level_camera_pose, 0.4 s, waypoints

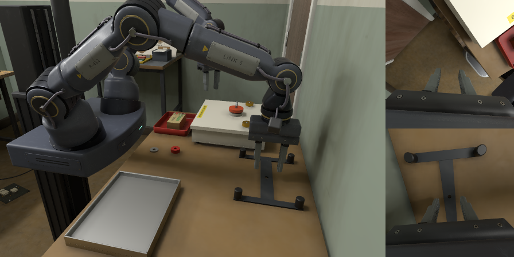R 191 362 564, 0 100 0, -97 0 22, 44. L 78 311 1062, 0 100 0, -85 0 -52, 38. Base. Camera 1254, 0 43 90, 100 -1 0
R548591391500600500403500522044 L519578516500600500415500448038 B500500500

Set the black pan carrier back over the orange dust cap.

R548598391500600500403500523044 L520578516
